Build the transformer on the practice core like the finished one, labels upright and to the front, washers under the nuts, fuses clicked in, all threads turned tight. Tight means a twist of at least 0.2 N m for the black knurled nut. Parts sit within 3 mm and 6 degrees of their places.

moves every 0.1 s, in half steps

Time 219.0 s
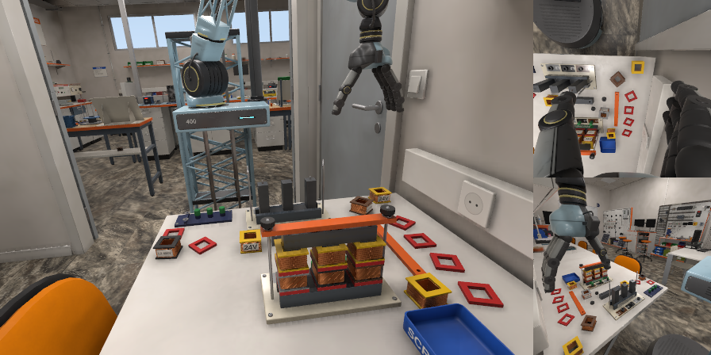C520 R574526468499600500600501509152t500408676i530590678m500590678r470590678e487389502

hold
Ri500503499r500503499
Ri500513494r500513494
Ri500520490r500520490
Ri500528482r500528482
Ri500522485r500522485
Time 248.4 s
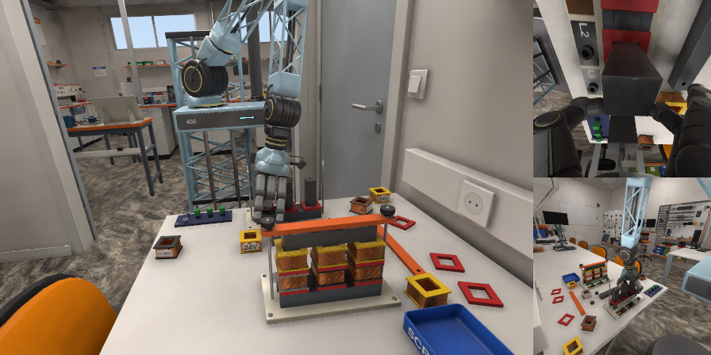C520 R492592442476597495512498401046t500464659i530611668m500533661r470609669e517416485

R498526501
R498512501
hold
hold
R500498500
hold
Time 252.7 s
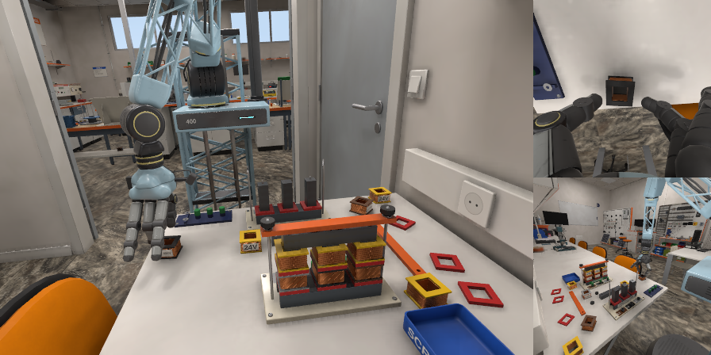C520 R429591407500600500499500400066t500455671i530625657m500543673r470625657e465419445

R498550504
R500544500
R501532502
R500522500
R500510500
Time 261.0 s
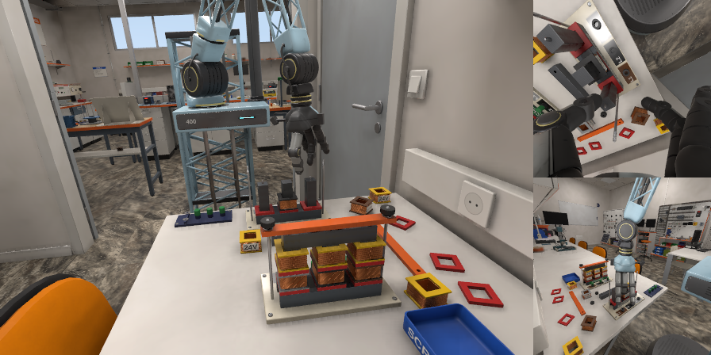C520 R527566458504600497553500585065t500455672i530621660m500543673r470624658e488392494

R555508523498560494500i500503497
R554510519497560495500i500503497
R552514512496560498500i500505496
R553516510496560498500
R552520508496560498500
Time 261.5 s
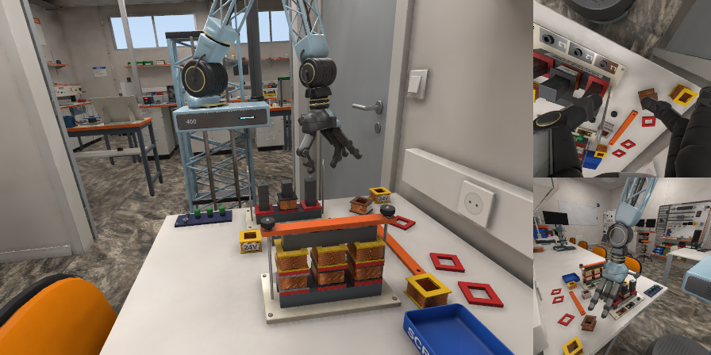C520 R541570461504600492590500543065t500455672i530624657m500543673r470624658e504397506

R552522505494562499500i500501499
R554524501494562499500r500501499
R561530497494566499500e587554569
R564536490493572500500
R566542486493574500500
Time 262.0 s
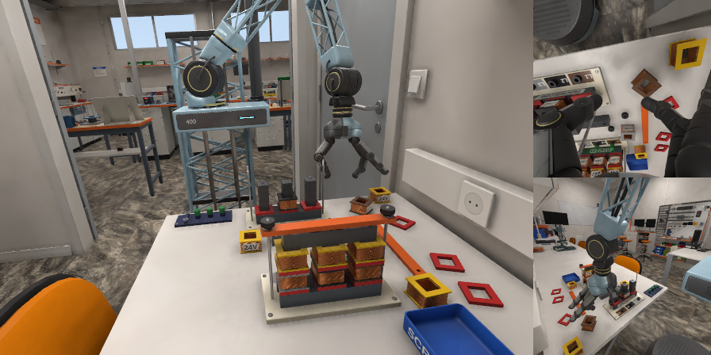C520 R557578460497599486598500482065t500455672i530625657m500543673r470624658e526410523

R564546480494572502500
R561548475494568502500
R553546478494558502500
R540542480496544501500e553578524
R520528484497526499500
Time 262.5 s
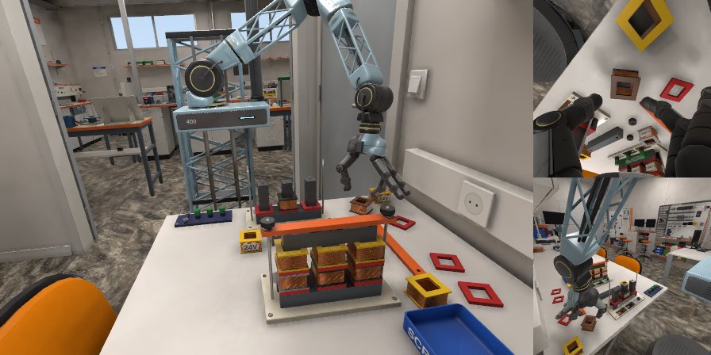C520 R570589454487598486576500435065t500455672i530625657m500543673r470623658e546434535

R508512494499510498500
hold
hold
R499502498
R499520498
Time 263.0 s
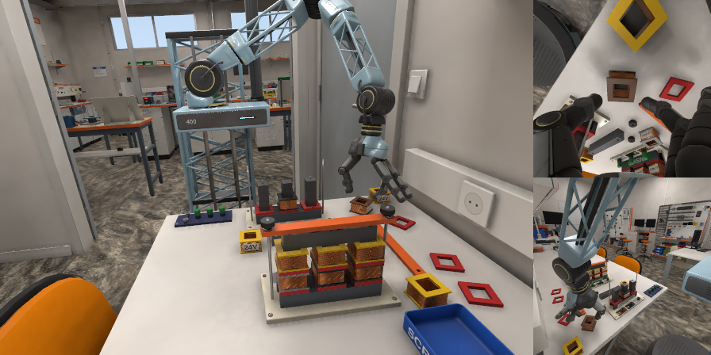C520 R571591454488598486575500433065t500455672i530625657m500543673r470623658e548436535

R499536498
R499546498
R499544498
R500534500
R500522500
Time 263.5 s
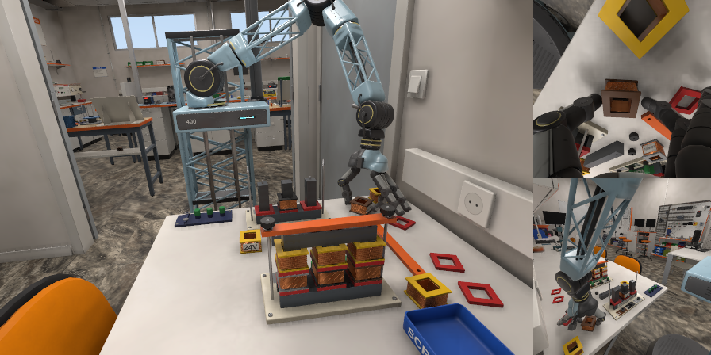C520 R571601454487598486575500433065t500455672i530625657m500543673r470623658e551443531

R500510500
hold
R498500501
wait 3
R500500500t500503495m500497495
Rt500507489m500493489
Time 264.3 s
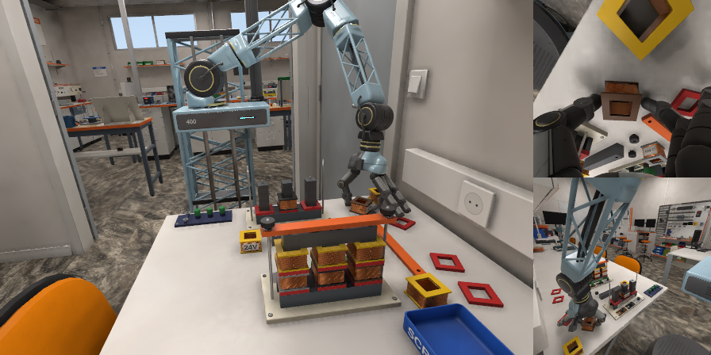C520 R571602454488598486575500433062t500456670i530625657m500541671r470623658e551443530

Rt500510487m500491488
Rt500509492m500496497
Rt500505502i500498502m500498504r500500499
Rt500502507i500494505m500490503r500497503
Rt500505506i500493506m500482498r500493506
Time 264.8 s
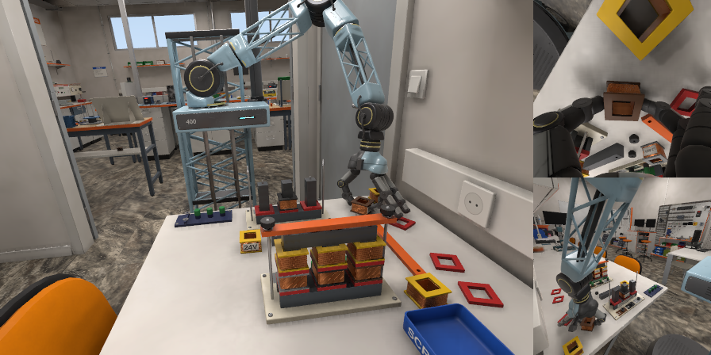C520 R571602454488598486575500433052t500461666i530621660m500536668r470620661e551443530

Ri500493506r500492506
R498492501t500510496i500492506m500484492r500491507
R498478501500498500500t500511494i500492506r500493505
R492458513500482500500i500492506r500493505e481460518
R478436535500458500500i500492505m500486494r500496503
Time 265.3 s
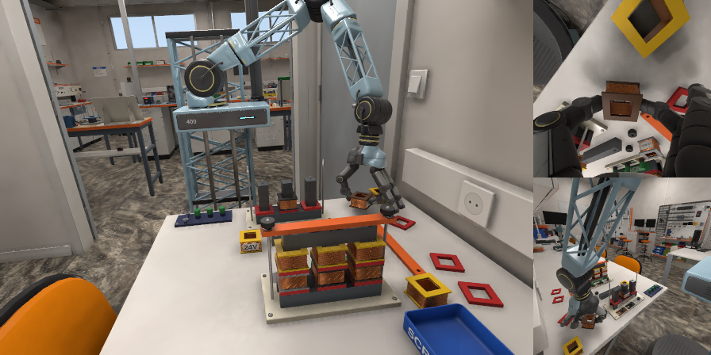C520 R570596456489598485581500441050t500461666i530611668m500535665r470609669e549439532

R463428555500438500500t500510496r500496503
R453438562498426501500i500497502r500499501
R447450561498422501500i500495502
R443454559500420500500
R438454550501418502500
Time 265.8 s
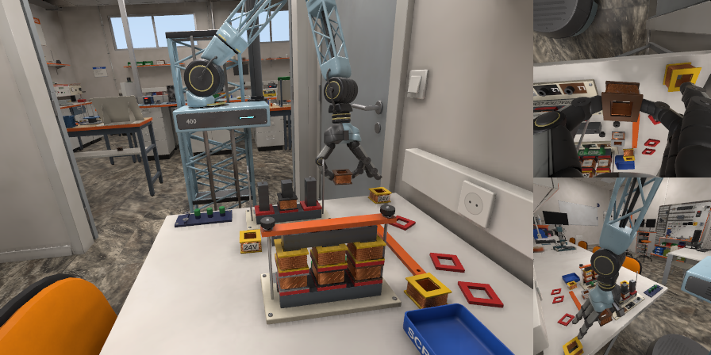C520 R557581471502598480600499507051t500461665i530601673m500535665r470606671e529412530

R437458536501422502500i500495503
R443462523501430502500i500493503
R445466511501436502500
R454472497500448500500
R464478486502458499500e444476447
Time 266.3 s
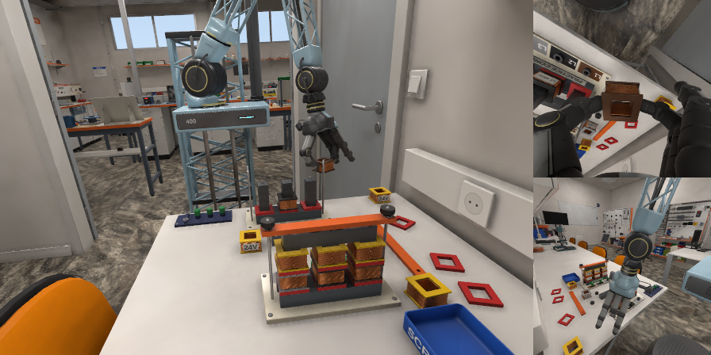C520 R543573475512598484579500561051t500461665i530594676m500535665r470606671e508397515

R470482482503462501500e448480449
R465480481501458502500e441480446
R464478476500460500500e438482446
R473484475500464500500e446490447
R482488471500466500500e450494449
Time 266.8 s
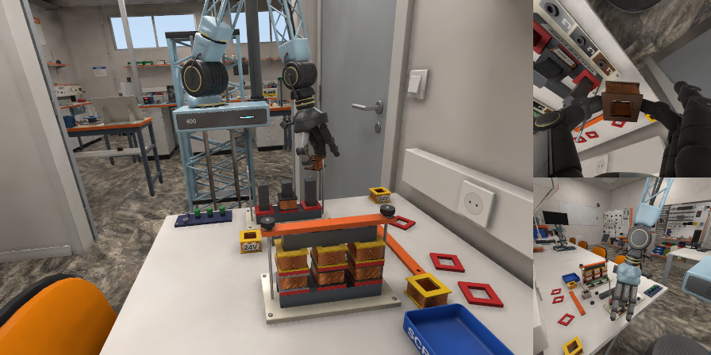C520 R536569470516598489554500584051t500461665i530594676m500535665r470606671e494392502

R483488468501468502500
R480488468501468502500
R481488469500468500500
R482490466502468499500
R483492461502466499500
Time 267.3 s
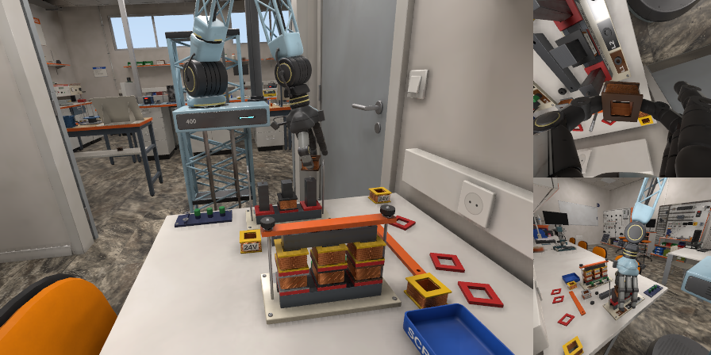C520 R531566461518598495526500597051t500461665i530594676m500535665r470606671e481391489

R485492457500466500500
R487492456500468500500
R488492457500468500500
R488496455499468498500
R490502454501468497500
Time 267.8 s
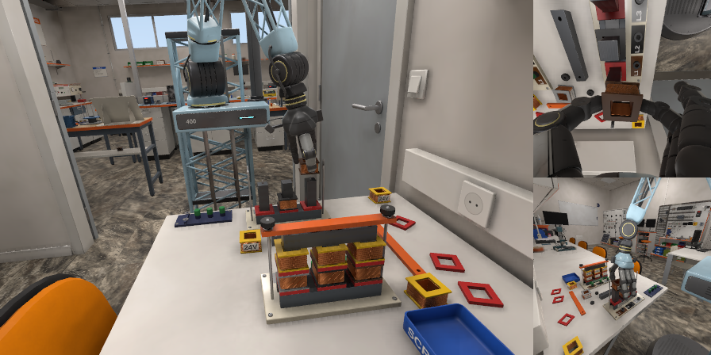C520 R528565450519598501495500600051t500461665i530594676m500535665r470606671e469394476

R493502466502478499500
R496500483500492500500
hold
hold
R503504501499500503500
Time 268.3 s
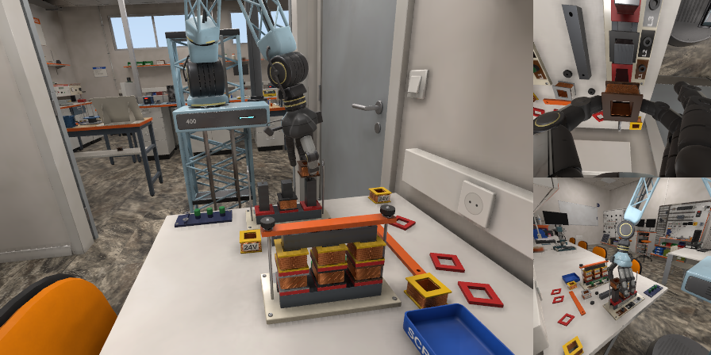C520 R527566446519598502488500599051t500461665i530594676m500535665r470606671e465396471

R508508502498500504500
R511510502498500504500
R506508501498500504500
R500508500
R500510500
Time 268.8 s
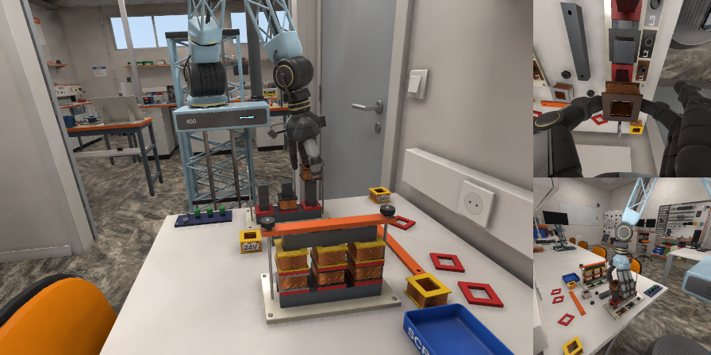C520 R528569447516599501488501599051t500461665i530594676m500535665r470606671e471397472

R500516500
R500520500
R500526500
R500532500
R498544501
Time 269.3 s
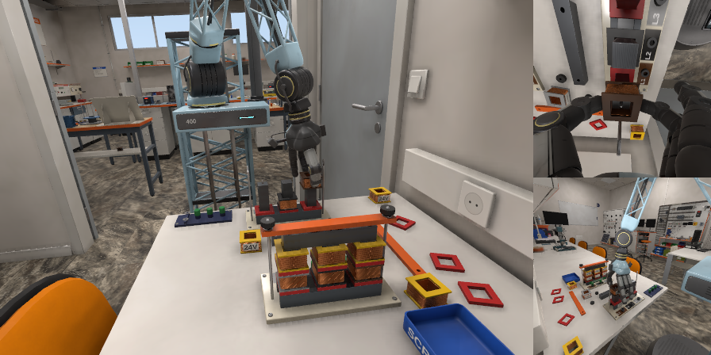C520 R528576447516599501488501599051t500461665i530594676m500535665r470606671e475401468

R500556500
R500558500
R500552500
R498538501
R498524501
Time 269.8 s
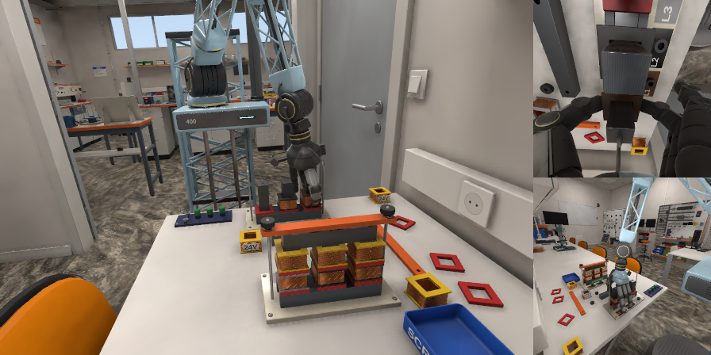C520 R529590447516599501488501599050t500461665i530594676m500535665r470606671e483411460

hold
R498500501
hold
hold
R500500500t500508497m500490497
Rt500503499m500496499r500501500
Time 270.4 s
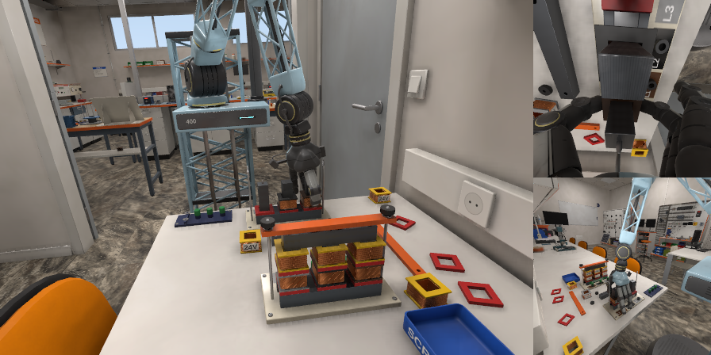C520 R529591447516599501488501599051t500461665i530594676m500535665r470606671e485412460

R500500500t500500501m500500501
Rt500499501m500500501
Rt500499502m500500502r500501500
Rt500499503m500500503
Rt500496506m500502507
R500496500t500497505m500502507r500499501
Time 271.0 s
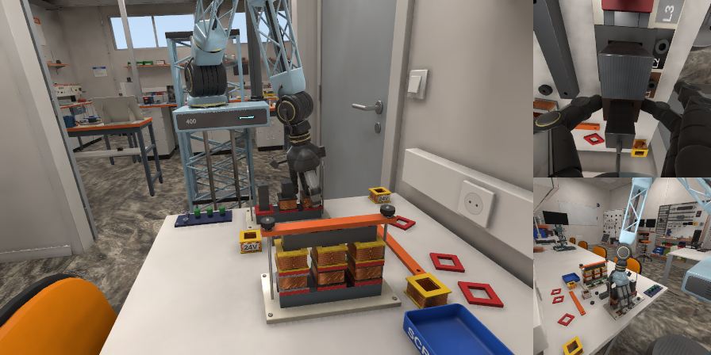C520 R529591447516599501488501599056t500458669i530594676m500537669r470607671e485412460

R500486500i500502499m500502504r500501500
R498472501t500499500i500515492m500502500r500509494
R498456501i500520489m500502499r500512491
R500448500t500500498i500518490m500503499r500510492
R500454500i500514490r500506495
